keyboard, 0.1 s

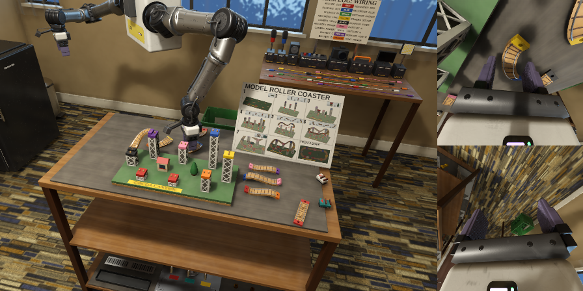R -815 574 1618, 0 100 0, -56 0 83, 94. L -78 729 1019, 0 100 0, -36 1 93, 51. Base. Camera 782, 4 58 81, 100 -6 0

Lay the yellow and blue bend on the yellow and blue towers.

L> f5
